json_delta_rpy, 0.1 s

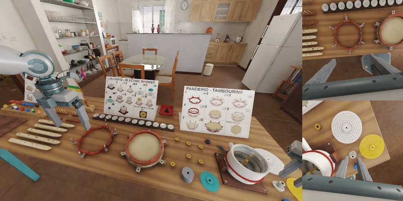R 413 -509 78, 0 0 -100, -61 -79 0, 31. L 419 397 237, 0 0 -100, 0 -100 0, 128. Base. Camera 141 13 582, 82 13 -55, 15 -99 0

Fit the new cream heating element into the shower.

{"right": {"position": {"x": 0.0, "y": 0.0, "z": -9.2}}}
